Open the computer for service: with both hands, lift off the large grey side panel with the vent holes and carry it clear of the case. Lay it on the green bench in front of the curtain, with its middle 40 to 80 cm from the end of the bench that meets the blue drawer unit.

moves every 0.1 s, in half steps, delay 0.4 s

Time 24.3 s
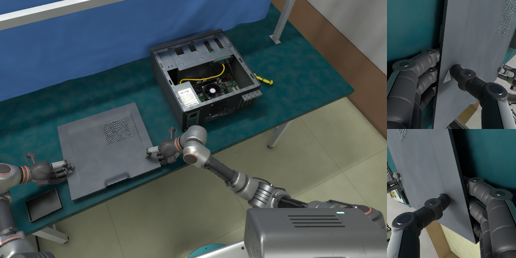C561 R469753355425566495565576504000t500490643i523514648m500507646r477507646e578745312 L391755341563567540556426537000t500507643i523489648m500490647r477491647e402707250

R496502501503502462500m500501500 L501500506484498526500t500502500i500499499
R498500502503504460500t500499500i500501499m500500499r500498499e461462535 L503498506482498528500t500503501i500500499m500500499r500501499
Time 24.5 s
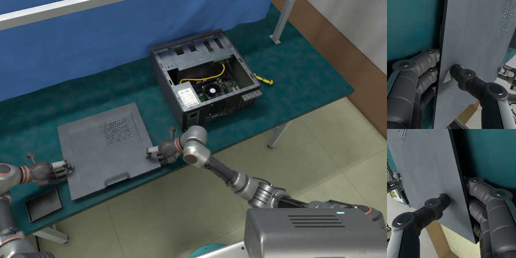C561 R469753355425565495565576504000t500490643i523514648m500507646r477507646e578745312 L391755341563567540556426537000t500507643i523488648m500490647r477491647e402707250

R501500504501506464500i500500499m500500499r500497498 L505498509484500526500t500502501i500499499m500500499r500501499
R503498505500506470500t500498500i500503498m500504499r500501498 L505498509487500522500t500505501i500497498m500498498r500499498
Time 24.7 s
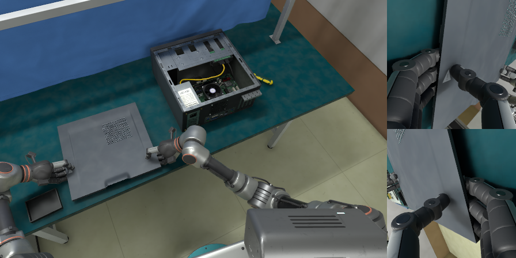C561 R469754355428569496569572504002t500488643i523515649m500508646r477510647e578744312 L391755341559571538560430539001t500507643i523487649m500488648r477489648e402706250

R508500503501506476500t500491500i500507497m500513499r500508497 L499500506489500519500t500514502i500494497m500495497r500494497
R510502503501504480500t500487501i500508497m500516499r500510498 L492502503490500513500t500521502i500491497m500491497r500491497
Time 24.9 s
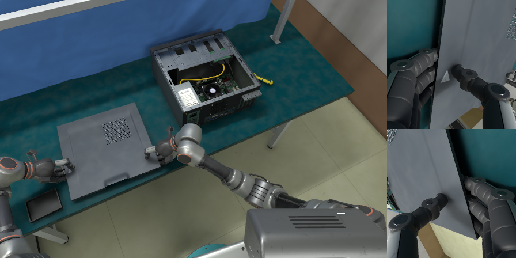C561 R469754355434575496575566504007t500486643i523517649m500510647r477513648e575742314 L391754341554576535564435542005t500509643i523485649m500486648r477486648e401704249

R514500502500502486500t500486501i500508498m500515499r500511499 L484500500493498509500t500521502i500490498m500491498r500491498
R518500502499502492500t500494501i500504500m500506500r500508499 L480500497497500508500t500510501i500491499m500492499r500492499
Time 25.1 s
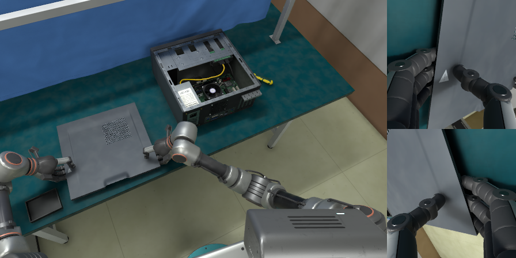C561 R470754355444583498583556503013t500482644i523520649m500513647r477517648e572738317 L391754342546583530570445545012t500511643i523481649m500481649r477482649e400702250

R520502503t500501500i500500501m500502500 L478500495t500501500m500493499
R520498503m500500501r500503500 L478498495498500502500t500497500m500495500r500496500
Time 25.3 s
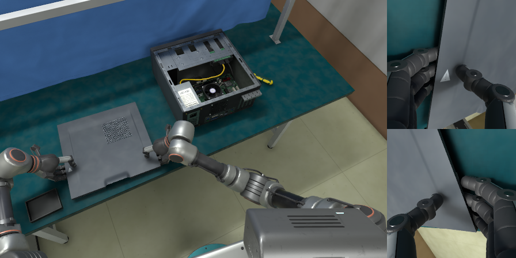C561 R471754356449586499586551502020t500479644i523521647m500517647r477519647e570737318 L391754343543586528572449547017t500515643i523480648m500480648r477480647e399701250

R520484501i500499501m500500501r500501501 L482484496498498500500m500498501
R516466498500502500500i500499500m500498501r500498501 L489464494500496500500t500498500i500499501m500500501r500501501
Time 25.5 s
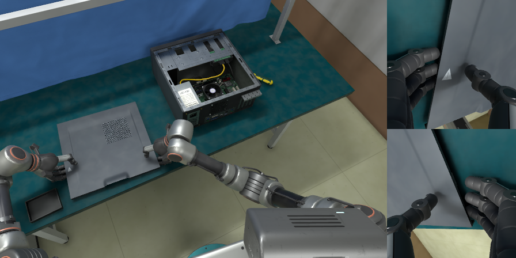C561 R473754356454589500589546501040t500470645i523527646m500527646r477527646e569736319 L389754343539588525574453549037t500530645i523475645m500475645r477474645e399700252

R511442495m500498500r500496501 L495440489502494498500i500503501m500504501r500503501
R509426495500498502500e489480521 L502422486503492496500i500504501r500504501
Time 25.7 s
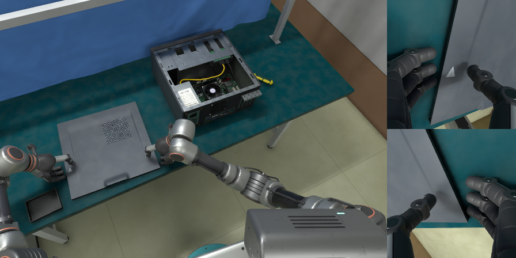C561 R475754356454589500589546500040t500470645i523527646m500528646r477529645e570736319 L387754342539589525574454548041t500530645i523471645m500471645r477471645e399699252

R506420497500496502500e487474524 L504414482503490494500i500504501
R506422499500496502500e481472522 L507414481505490493500
